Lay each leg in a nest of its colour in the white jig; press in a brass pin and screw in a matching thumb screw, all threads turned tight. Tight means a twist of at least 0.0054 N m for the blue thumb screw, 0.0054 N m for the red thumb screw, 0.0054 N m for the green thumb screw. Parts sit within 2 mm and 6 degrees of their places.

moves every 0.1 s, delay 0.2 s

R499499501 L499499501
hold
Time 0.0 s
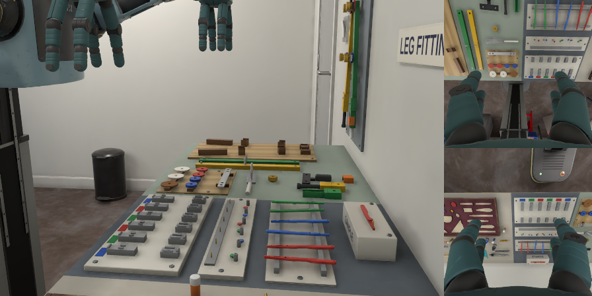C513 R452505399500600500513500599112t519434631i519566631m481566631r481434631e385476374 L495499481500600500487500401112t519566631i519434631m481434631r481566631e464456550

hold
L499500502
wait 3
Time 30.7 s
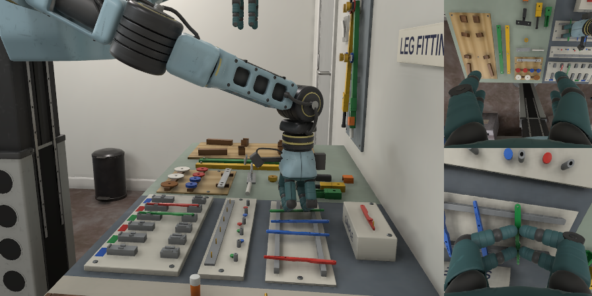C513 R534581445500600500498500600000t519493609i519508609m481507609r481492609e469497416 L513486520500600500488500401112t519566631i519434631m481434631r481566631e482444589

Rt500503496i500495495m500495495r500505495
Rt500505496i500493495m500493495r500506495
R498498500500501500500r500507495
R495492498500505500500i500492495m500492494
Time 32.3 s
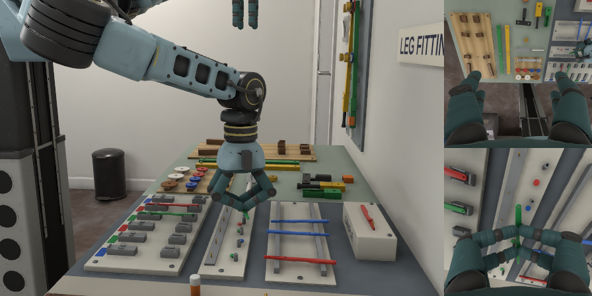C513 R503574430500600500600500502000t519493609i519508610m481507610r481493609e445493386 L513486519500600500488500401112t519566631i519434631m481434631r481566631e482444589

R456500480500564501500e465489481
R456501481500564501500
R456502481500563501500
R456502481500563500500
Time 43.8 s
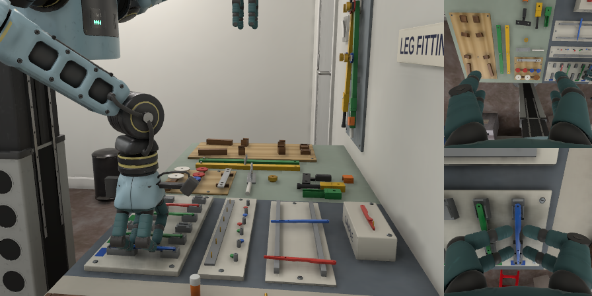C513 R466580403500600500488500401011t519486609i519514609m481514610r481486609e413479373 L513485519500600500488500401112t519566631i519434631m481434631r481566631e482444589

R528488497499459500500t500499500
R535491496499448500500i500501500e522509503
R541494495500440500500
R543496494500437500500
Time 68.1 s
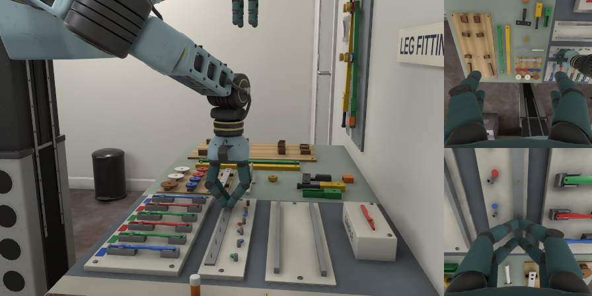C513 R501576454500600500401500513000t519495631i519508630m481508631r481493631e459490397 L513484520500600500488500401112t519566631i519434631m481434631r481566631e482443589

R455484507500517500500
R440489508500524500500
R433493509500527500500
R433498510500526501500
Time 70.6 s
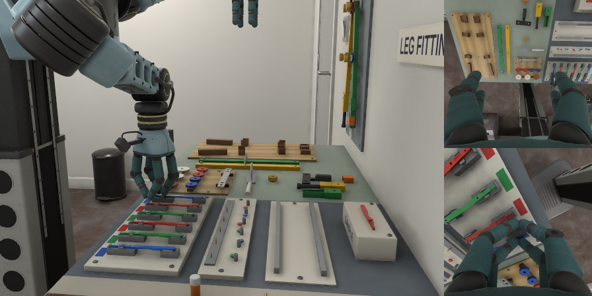C513 R462573460500600500421500561000t519495631i519508630m481508631r481493631e447495389 L512484520500600500488500401112t519566631i519434631m481434631r481566631e482443589

R499500499500486500500
R500500499500481500500
R500500498500478500500
R501500499500478500500
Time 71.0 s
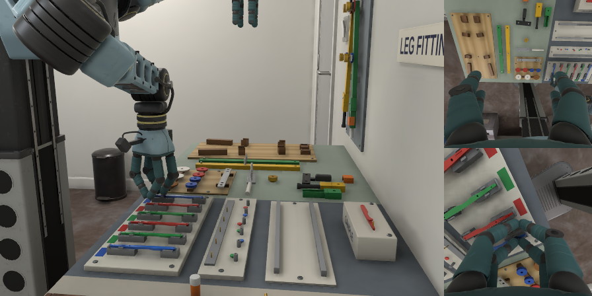C513 R462573460500600500415500553000t519495631i519508630m481508631r481493631e448494389 L512484520500600500488500401112t519566631i519434631m481434631r481566631e482443589

R501500499500478500500
R500500499500478500500
R500500499500479499500
R500500499500485499500
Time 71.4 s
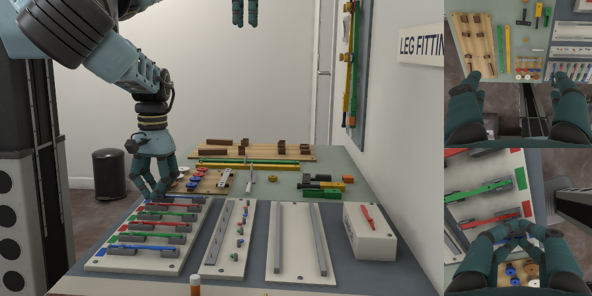C513 R462573459499600500404499530000t519495631i519508630m481508631r481493631e449492389 L512484520500600500488500401112t519566631i519434631m481434631r481566631e482443589

R499500500500492500500
R498500500
hold
R498500501
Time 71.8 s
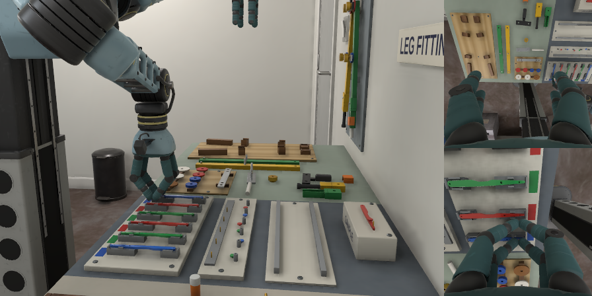C513 R463573459500600500401500514000t519495631i519508630m481508631r481493631e449491389 L512484520500600500488500401112t519566631i519434631m481434631r481566631e482443589

R498500501
hold
R498500500
R498500500
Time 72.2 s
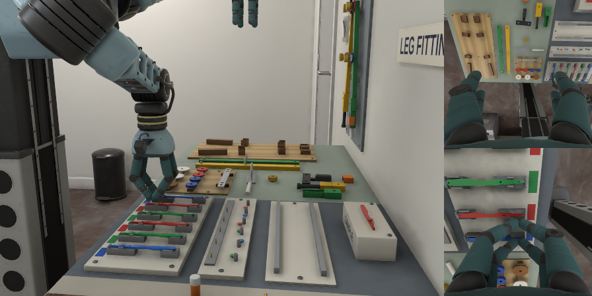C513 R462574459500600500401500513000t519495631i519508630m481508631r481493631e449491389 L512484520500600500488500401112t519566631i519434631m481434631r481566631e482443589

R497500500
hold
hold
hold
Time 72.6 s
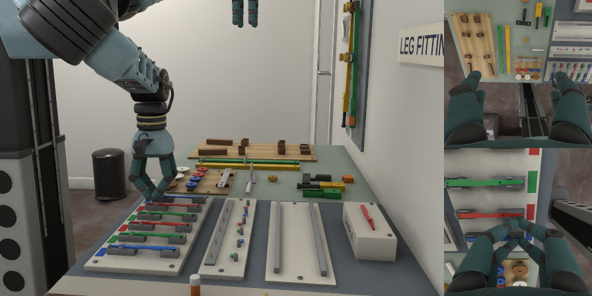C513 R462574459500600500401500513000t519495631i519508630m481508631r481493631e449491389 L512484520500600500488500401112t519566631i519434631m481434631r481566631e482443589

hold
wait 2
R500499501
hold
hold
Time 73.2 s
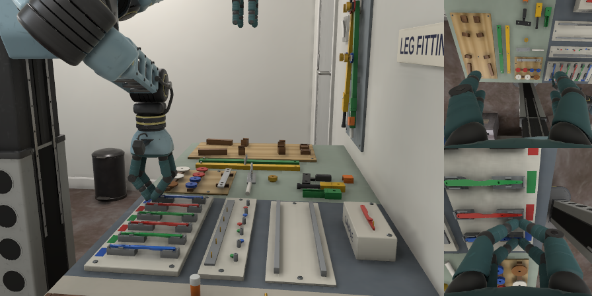C513 R462574459500600500401500513000t519495631i519508630m481508631r481493631e449491389 L512484520500600500488500401112t519566631i519434631m481434631r481566631e482443589

R500500500
R501500500
hold
hold
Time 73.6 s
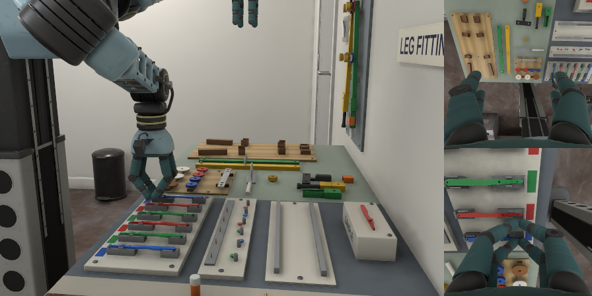C513 R462574459500600500401500513000t519495631i519508630m481508631r481493631e449491389 L512484520500600500488500401112t519566631i519434631m481434631r481566631e482443589

R500499500
R500499500
R501500500
hold
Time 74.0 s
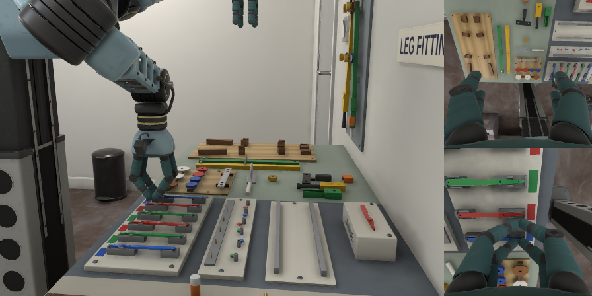C513 R462573459500600500401500513000t519495631i519508630m481508631r481493631e449491389 L512484520500600500488500401112t519566631i519434631m481434631r481566631e482443589

hold
hold
hold
hold
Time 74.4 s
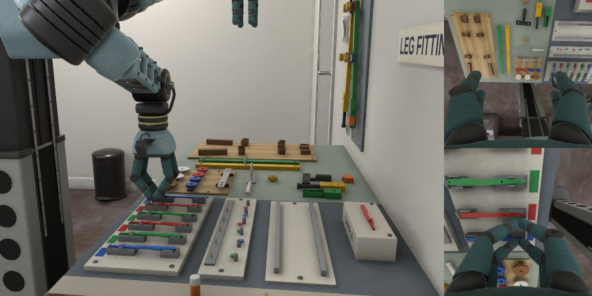C513 R463574459500600500401500513000t519495631i519508630m481508631r481493631e449491389 L512484520500600500488500401112t519566631i519434631m481434631r481566631e482443589

hold
hold
hold
hold
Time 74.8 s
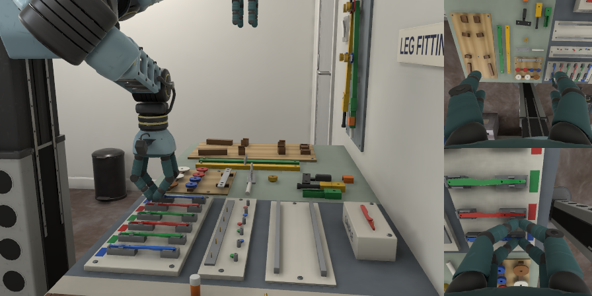C513 R463574459500600500401500513000t519495631i519508630m481508631r481493631e449491389 L512484520500600500488500401112t519566631i519434631m481434631r481566631e482443589

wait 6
R498499500
hold
hold
R498500501
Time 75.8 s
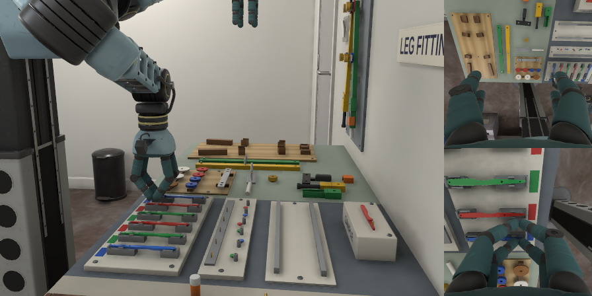C513 R463573459500600500401500513000t519495631i519508630m481508631r481493631e449491389 L512484520500600500488500401112t519566631i519434631m481434631r481566631e482443589

R497500501
hold
R497500501
hold
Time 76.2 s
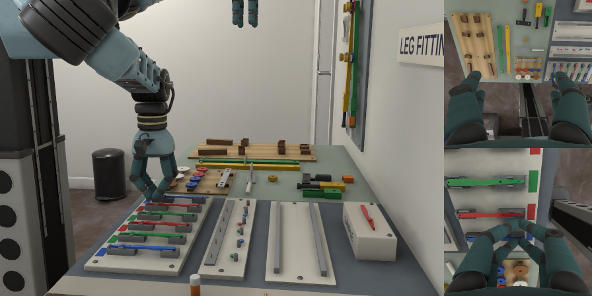C513 R462574459500600500401500513000t519495631i519508630m481508631r481493631e449491389 L513484520500600500488500401112t519566631i519434631m481434631r481566631e482443589

R498499500
R498499500
hold
hold
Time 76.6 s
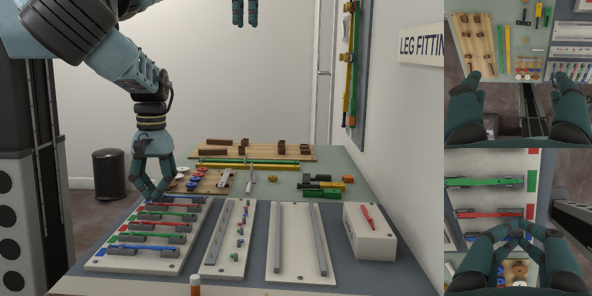C513 R462573459500600500401500513000t519495631i519508630m481508631r481493631e449491389 L513484520500600500488500401112t519566631i519434631m481434631r481566631e482443589

hold
hold
hold
hold
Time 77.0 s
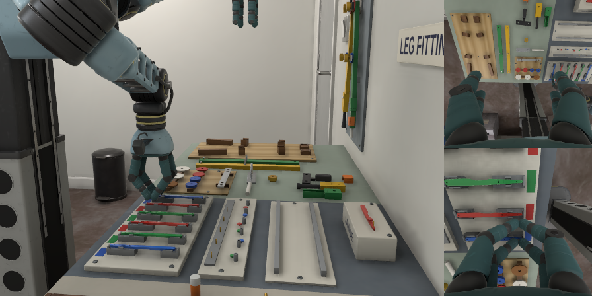C513 R462573459500600500401500513000t519495631i519508630m481508631r481493631e449491389 L512484520500600500488500401112t519566631i519434631m481434631r481566631e482443589

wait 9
R500500500
R501500500
hold
Rt500502499
Rt500500499i500499500m500498499r500501499
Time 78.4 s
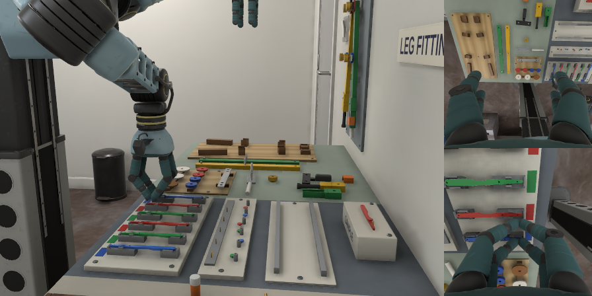C513 R462574459500600500401500513000t519495631i519508630m481508631r481493631e449491389 L512484520500600500488500401112t519566631i519434631m481434631r481566631e482443589

Rt500496500i500502501m500502500r500498500
Rt500494500i500504501m500504500r500495500
Rt500494500m500504500
hold
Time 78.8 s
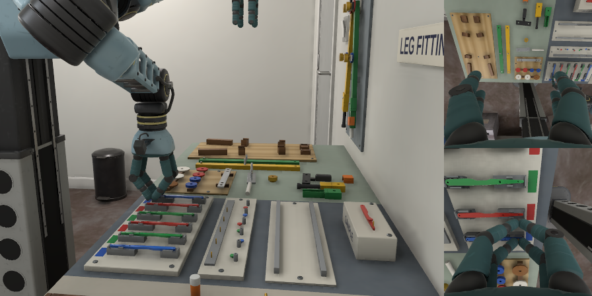C513 R462574459500600500401500513001t519492631i519509631m481509631r481491631e449491389 L512484520500600500488500401112t519566631i519434631m481434631r481566631e482443589

Ri500501500
hold
hold
hold
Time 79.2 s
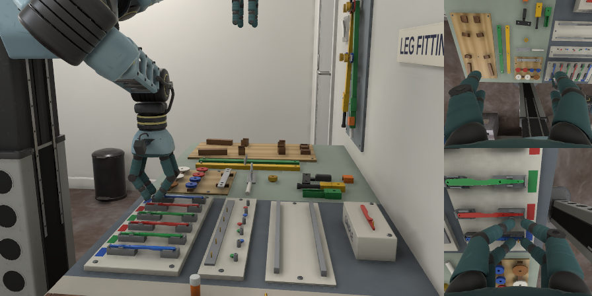C513 R462574459500600500401500513008t519488631i519512631m481512631r481488631e449491389 L512484520500600500488500401112t519566631i519434631m481434631r481566631e482443589

R499499500
R498495500
R496491501
R492491501
R489493501
R490496501
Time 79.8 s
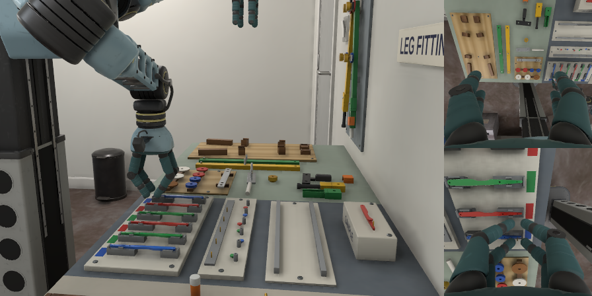C513 R461571460500600500401500513008t519488631i519512631m481512631r481488631e449491389 L512484520500600500488500401112t519566631i519434631m481434631r481566631e482443589

hold
hold
hold
hold
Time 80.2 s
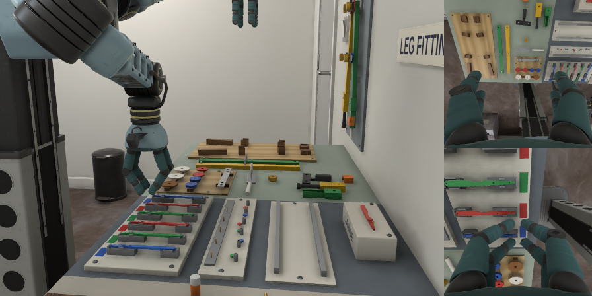C513 R459571460500600500401500513008t519488631i519512631m481512631r481488631e448491388 L513484520500600500488500401112t519566631i519434631m481434631r481566631e482443589

R499501500
R499502500
R499503500
R500504500
R500504499
R500504499
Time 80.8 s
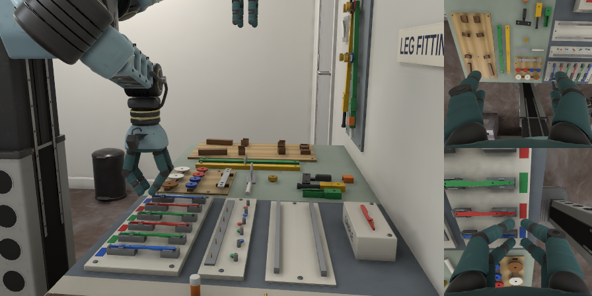C513 R459571460500600500401500513008t519488631i519512631m481512631r481489631e448491388 L512484520500600500488500401112t519566631i519434631m481434631r481566631e482443589

R499505499
R499506499r500497501
R498507498
R497508498r500495502
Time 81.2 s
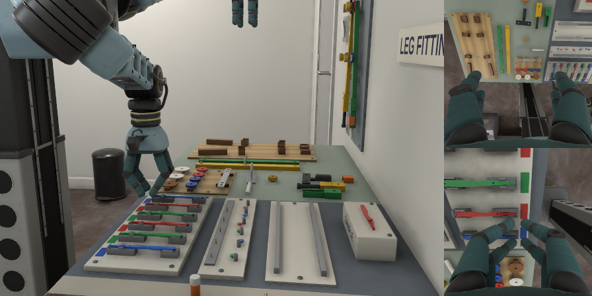C513 R459572460500600501401500513008t519488631i519512631m481512631r481491630e448491388 L512484520500600500488500401112t519566631i519434631m481434631r481566631e482443589

R497509498r500494503
R497508499
Rr500492504
hold
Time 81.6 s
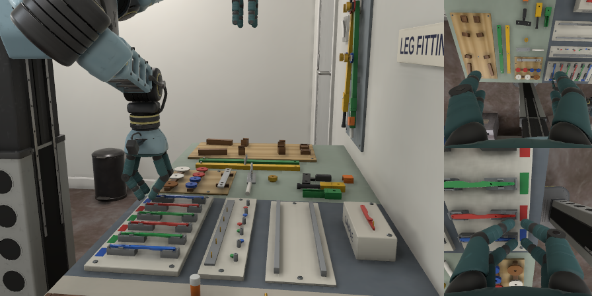C513 R459574459500600501401500513008t519488631i519512631m481512631r481492629e448492388 L512484520500600500488500401112t519566631i519434631m481434631r481566631e482443589

Rr500492504
Rr500491504
hold
Rr500490504
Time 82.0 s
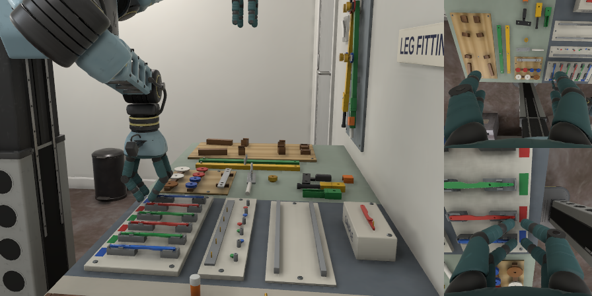C513 R459574459500600501401500513008t519488631i519512631m481512631r481491630e447492388 L512484520500600500488500401112t519566631i519434631m481434631r481566631e482443589

hold
Rr500489505
R500501500
R501498501r500488505
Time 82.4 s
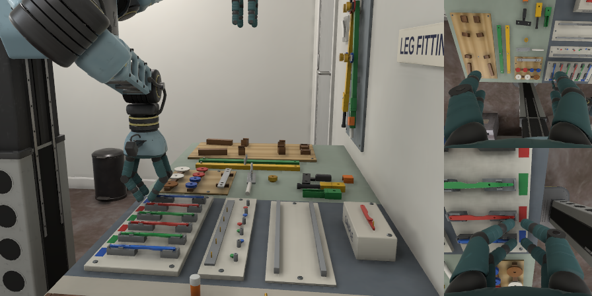C513 R458574459500600501401500513008t519488631i519512631m481512631r481491630e447492388 L512484520500600500488500401112t519566631i519434631m481434631r481566631e482443589

R502496502r500488504
R501493502r500488504
R500493502
R499493502r500498500
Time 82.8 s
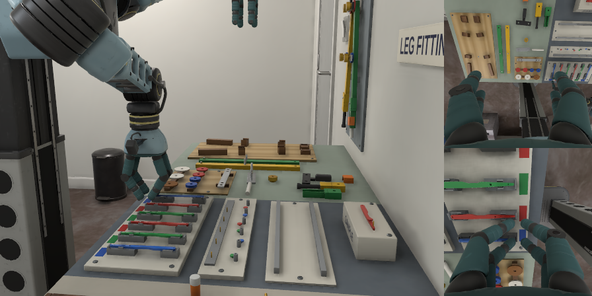C513 R459573459500600501401500513008t519488631i519512631m481512631r481484633e448491388 L512484520500600500488500401112t519566631i519434631m481434631r481566631e482443589

R498495501r500506497
R498496501r500508497
hold
hold
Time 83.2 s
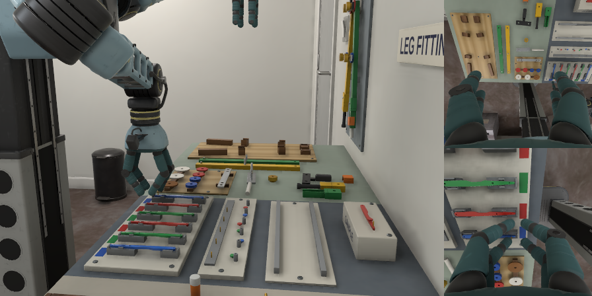C513 R459571460500600500401500513008t519488631i519512631m481512631r481484633e448491388 L512484520500600500488500401112t519566631i519434631m481434631r481566631e482443589

Rr500502499
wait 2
R499501500
hold
R499502500
R500502500
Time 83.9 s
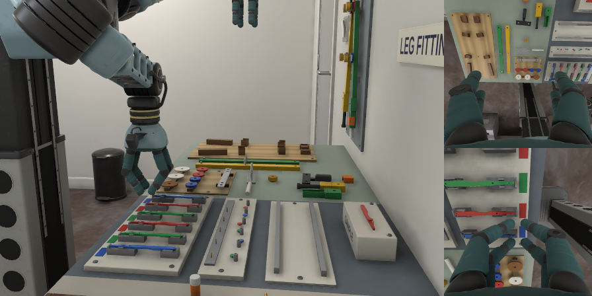C513 R459571460500600500401500513008t519488631i519512631m481512631r481488631e448491388 L512484520500600500488500401112t519566631i519434631m481434631r481566631e482443589

R500503500
R500503500
R500504499
R500504499
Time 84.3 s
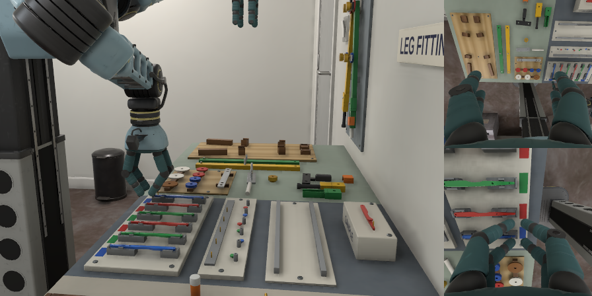C513 R459571460500600500401500513008t519488631i519512631m481512631r481489631e448491388 L512484520500600500488500401112t519566631i519434631m481434631r481566631e482443589

R500504499r500498501
hold
Rr500496502
Rr500495503
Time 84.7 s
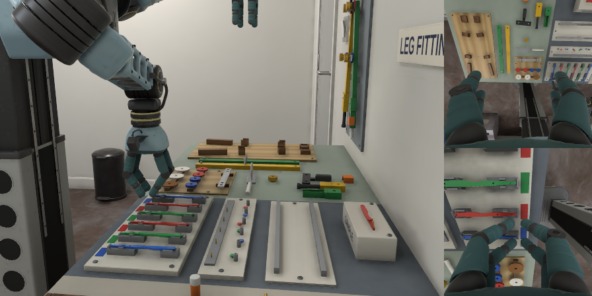C513 R459572459500600501401500513008t519488631i519512631m481512631r481491629e448491388 L512484520500600500488500401112t519566631i519434631m481434631r481566631e482443589

hold
Rr500494504
Rr500493504
R499505499
R499506499r500492504
Rr500491504
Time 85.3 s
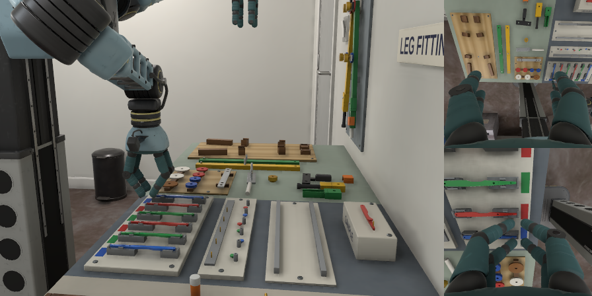C513 R459572459500600501401500513008t519488631i519512631m481512631r481491630e448491388 L512484520500600500488500401112t519566631i519434631m481434631r481566631e482443589

Rr500490504
Rr500489504
hold
Rr500488505
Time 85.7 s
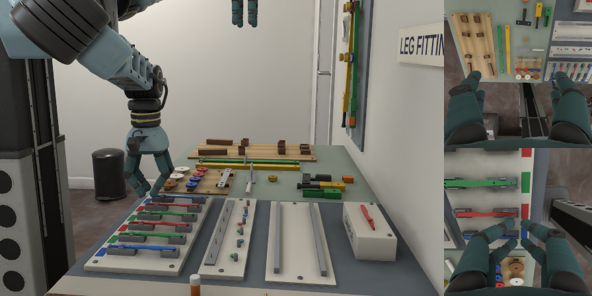C513 R460572459501600501401501513008t519488631i519512631m481512631r481492630e448491388 L512484520500600500488500401112t519566631i519434631m481434631r481566631e482443589

Rr500487505
hold
Rr500486505
R499507499r500485506
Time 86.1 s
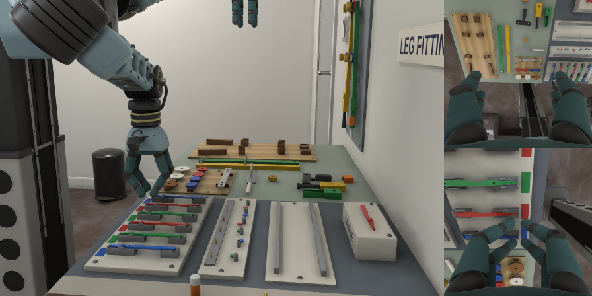C513 R460572459501600501401501513008t519488631i519512631m481512631r481491630e448491388 L512484520500600500488500401112t519566631i519434631m481434631r481566631e482443589

hold
Rr500485506
Rr500484506
Rr500484506
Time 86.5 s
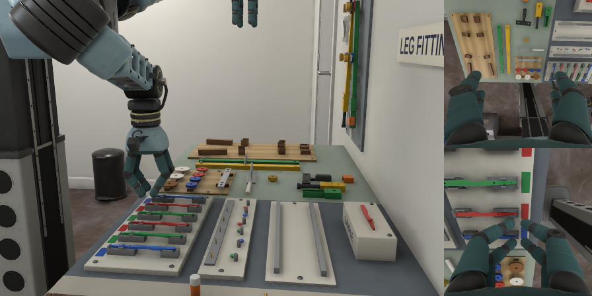C513 R460572459501600501401501513008t519488631i519512631m481512631r481490630e447491388 L512484520500600500488500401112t519566631i519434631m481434631r481566631e482443589

Rr500483506
hold
hold
Rr500483506
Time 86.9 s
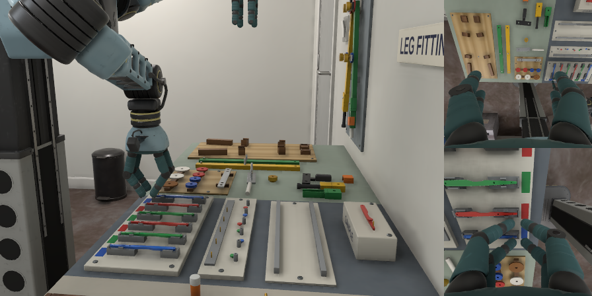C513 R460572459501600502401501513008t519488631i519512631m481512631r481490630e447491388 L512484520500600500488500401112t519566631i519434631m481434631r481566631e482443589

R498509499r500482506
hold
R497510498
R497511498r500482505
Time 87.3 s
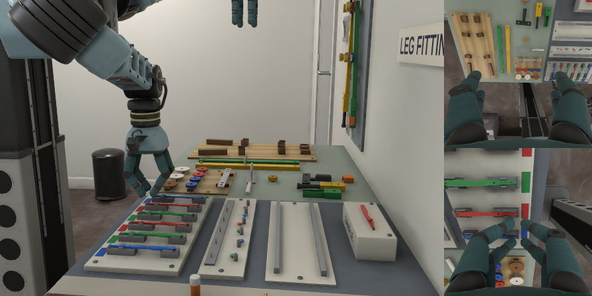C513 R460572460501600502401501513008t519488631i519512631m481512631r481489631e447491388 L512484520500600500488500401112t519566631i519434631m481434631r481566631e482443589

Rr500481505
hold
Rr500482506
Rr500482506
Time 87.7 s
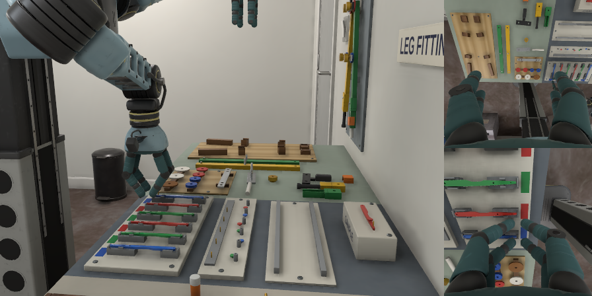C513 R459572459502600502401501513008t519488631i519512631m481512631r481488630e447491387 L512484520500600500488500401112t519566631i519434631m481434631r481566631e482443589

hold
hold
R499508499e507501505
R499505500
R499502501r500482507
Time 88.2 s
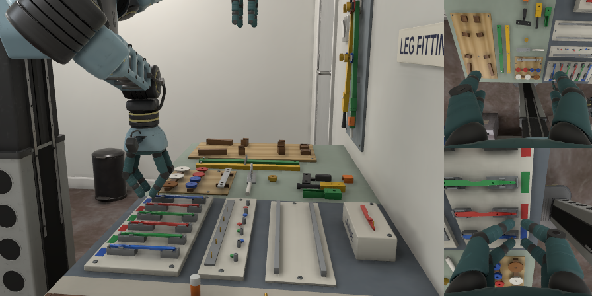C513 R459572459502600502401501513008t519488631i519512631m481512631r481488630e447491387 L512484520500600500488500401112t519566631i519434631m481434631r481566631e482443589

R498500501r500483506
R498496502r500498501
R498492501r500512496
R505491497r500515495
